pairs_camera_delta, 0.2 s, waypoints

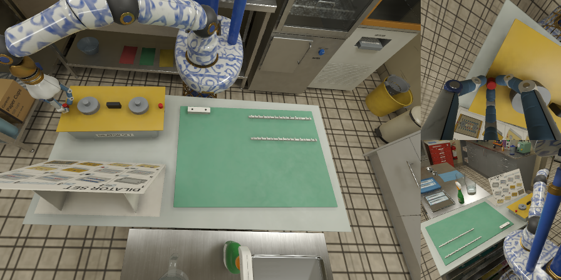R -561 -133 720, -8 41 91, 100 5 6, 19, tips 0 -18 146, 16 9 146, -14 8 147. Base. Camera 732, 8 -41 -91

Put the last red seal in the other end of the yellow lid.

position x=+0 y=-1 z=-2 grip=+3 thumb thumb_x=+0 thumb_y=-1 thumb_z=+0 index index_x=+1 index_y=+0 index_z=+0 middle middle_x=-2 middle_y=+1 middle_z=+0 | base forward=+0 left=+0 turn_left=+0.0
